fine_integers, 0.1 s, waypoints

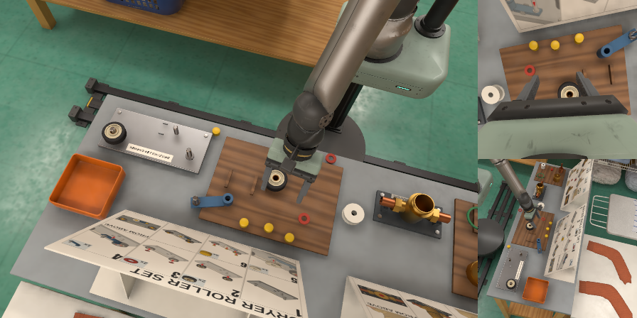R 566 -136 61, 41 -3 -91, -8 -100 0, 75. Camera 887 -168 843, -42 -10 -90, -30 95 3
56567,-13635,6112,30516,-1169,6631,7451

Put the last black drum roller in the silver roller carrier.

54315,-14785,5799,30469,-1343,6728,7451
